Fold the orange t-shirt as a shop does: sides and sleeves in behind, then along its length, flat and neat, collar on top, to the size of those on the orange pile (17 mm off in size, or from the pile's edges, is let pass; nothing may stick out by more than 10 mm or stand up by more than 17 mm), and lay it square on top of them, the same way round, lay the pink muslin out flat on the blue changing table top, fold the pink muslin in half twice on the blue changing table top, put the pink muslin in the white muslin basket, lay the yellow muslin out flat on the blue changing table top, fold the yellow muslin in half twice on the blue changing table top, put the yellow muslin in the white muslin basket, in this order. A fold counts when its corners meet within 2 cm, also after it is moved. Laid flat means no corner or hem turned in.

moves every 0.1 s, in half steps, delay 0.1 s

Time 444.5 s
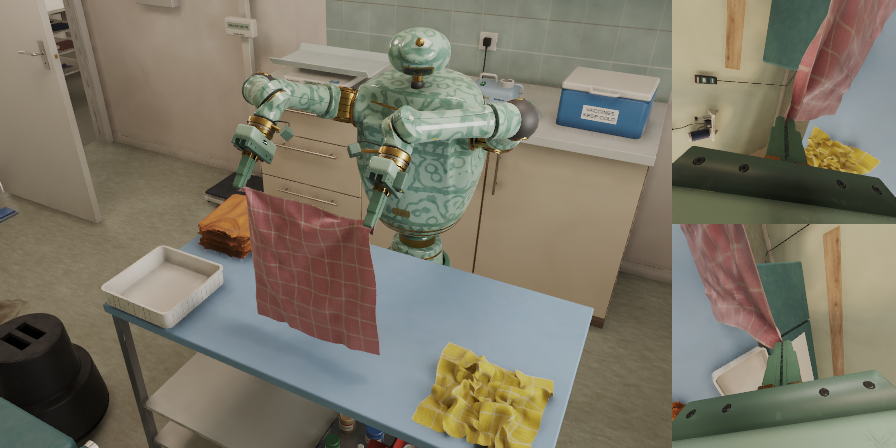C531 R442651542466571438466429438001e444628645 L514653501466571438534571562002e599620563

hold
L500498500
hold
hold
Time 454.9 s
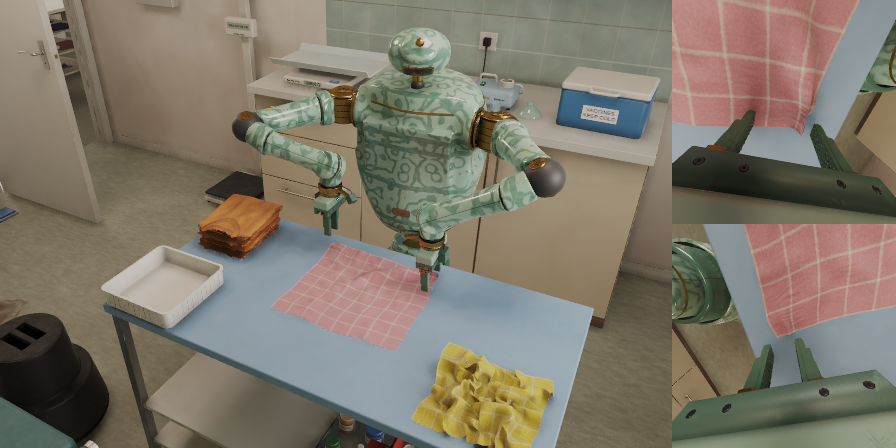C531 R491733625500600500452500412031e429662660 L561744578507599512548486587078e617652555

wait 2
L500502502
L500504502
L500504502
L502504502502500500500
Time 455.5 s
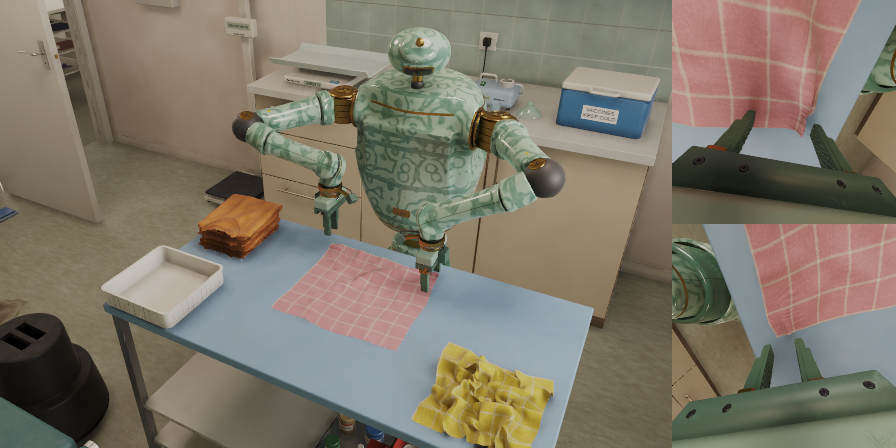C531 R491733625500600500452500412031e429662660 L561744578507599512548487587078e617653554

L502502502
L500502502502500500494
L498502498
L498502494504500498494
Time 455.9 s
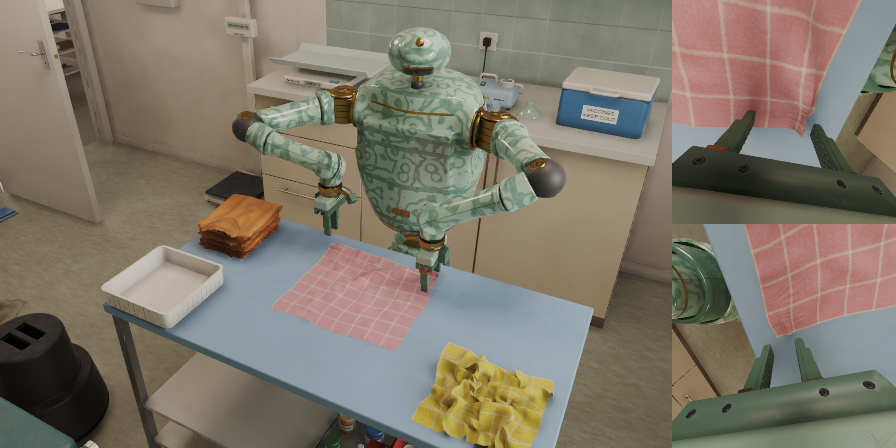C531 R491733625500600500452500412031e429662660 L561745578506599512548487587073e617653554

L496500492506500496500
L496502492506500496494
L494502492506500498500
L494502490506500498494
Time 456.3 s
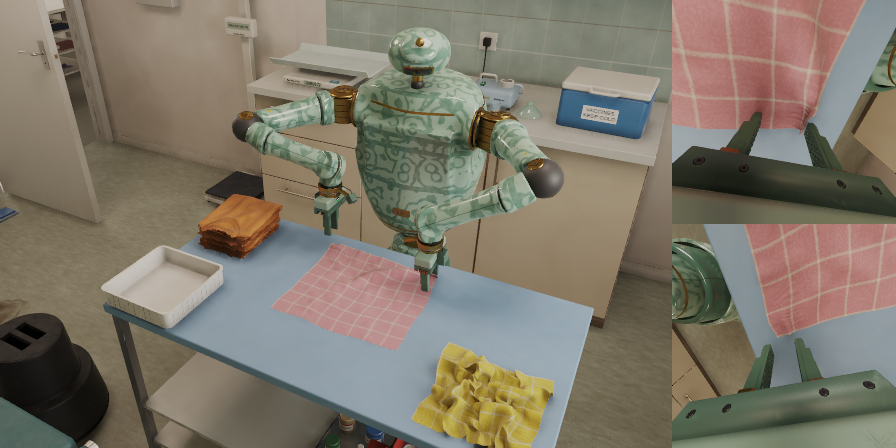C531 R491733625500600500452500412031e429662660 L560744577508599515547483587060e616653554

L496504490506500496500
L496504490504500498494
L496506490504500498500
L496504492504500498494
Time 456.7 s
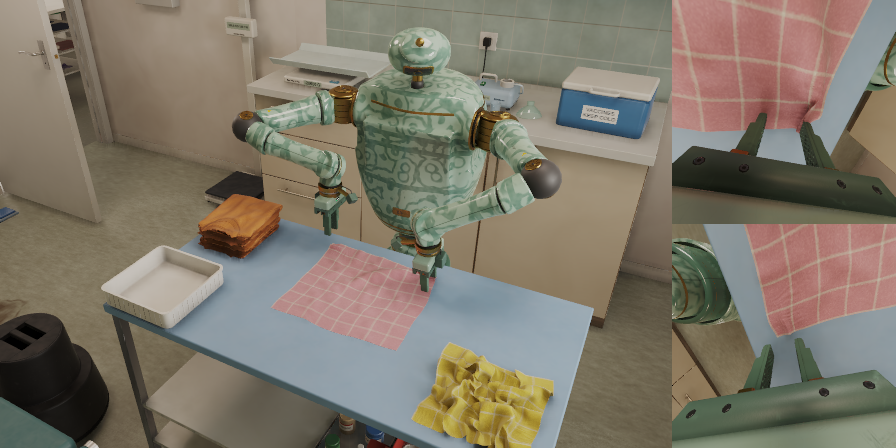C531 R491733625500600500452500412031e429662660 L559744575510598518547479586047e615653554

L496504492500500500500
L498504496498500502494
L500502498
hold
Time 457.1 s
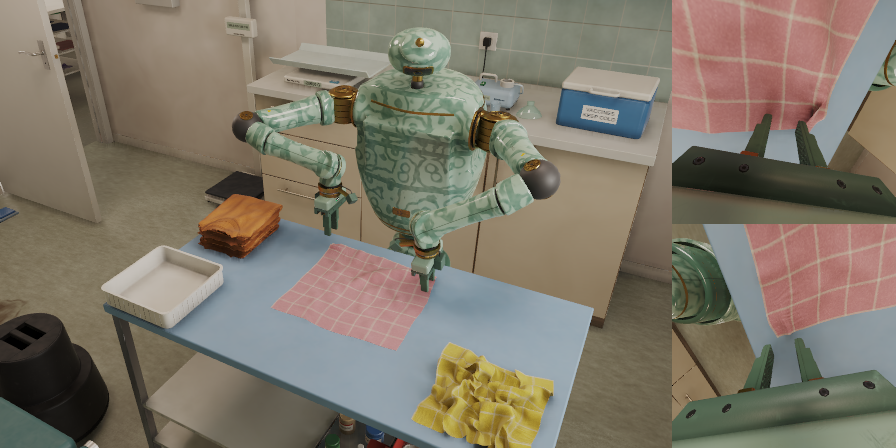C531 R491733625500600500452500412031e429662660 L558745574510598519547479586034e614654554

hold
hold
L502492502498500500504
L502482504496500502514
